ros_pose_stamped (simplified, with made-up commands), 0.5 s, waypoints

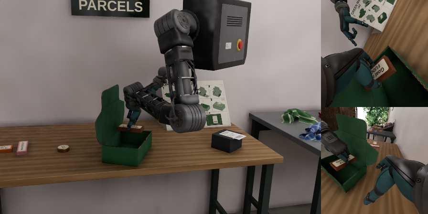R 400 -66 179, -25 33 -91, 75 66 3, 71, tips 15 -12 123, 15 105 124, 6 44 74, -10 40 66. L 338 127 129, 27 13 -95, -42 91 0, 34, tips 14 -13 124, 15 -78 125, 7 -45 63, -10 -43 56. Base. Camera -607 1200 597, 57 -78 -25, -81 -59 3
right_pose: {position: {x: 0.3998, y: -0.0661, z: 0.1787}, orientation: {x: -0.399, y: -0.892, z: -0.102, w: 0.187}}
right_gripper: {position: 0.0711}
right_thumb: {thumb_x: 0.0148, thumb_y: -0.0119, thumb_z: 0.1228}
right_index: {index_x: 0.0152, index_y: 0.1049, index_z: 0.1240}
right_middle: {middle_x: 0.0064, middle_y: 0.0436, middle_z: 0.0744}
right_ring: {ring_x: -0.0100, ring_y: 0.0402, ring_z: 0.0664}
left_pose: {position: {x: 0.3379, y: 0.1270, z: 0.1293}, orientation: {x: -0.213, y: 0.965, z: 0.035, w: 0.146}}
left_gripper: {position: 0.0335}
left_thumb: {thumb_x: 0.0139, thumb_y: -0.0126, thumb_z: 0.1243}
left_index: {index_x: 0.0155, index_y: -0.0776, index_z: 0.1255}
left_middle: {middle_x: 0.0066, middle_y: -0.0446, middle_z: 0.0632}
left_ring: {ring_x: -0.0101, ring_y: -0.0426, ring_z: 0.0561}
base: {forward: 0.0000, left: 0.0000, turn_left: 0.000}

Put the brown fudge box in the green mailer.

right_pose: {position: {x: 0.4000, y: -0.0664, z: 0.1790}, orientation: {x: -0.399, y: -0.892, z: -0.102, w: 0.187}}
right_gripper: {position: 0.0713}
right_thumb: {thumb_x: 0.0148, thumb_y: -0.0120, thumb_z: 0.1227}
right_index: {index_x: 0.0153, index_y: 0.1053, index_z: 0.1237}
right_middle: {middle_x: 0.0063, middle_y: 0.0436, middle_z: 0.0745}
right_ring: {ring_x: -0.0100, ring_y: 0.0402, ring_z: 0.0665}
left_pose: {position: {x: 0.3429, y: 0.1160, z: 0.1297}, orientation: {x: -0.211, y: 0.966, z: 0.032, w: 0.146}}
left_gripper: {position: 0.0188}
left_thumb: {thumb_x: 0.0169, thumb_y: -0.0346, thumb_z: 0.1213}
left_index: {index_x: 0.0169, index_y: -0.0564, index_z: 0.1214}
left_middle: {middle_x: 0.0066, middle_y: -0.0447, middle_z: 0.0631}
left_ring: {ring_x: -0.0101, ring_y: -0.0427, ring_z: 0.0560}
base: {forward: -0.0001, left: -0.0001, turn_left: 0.000}
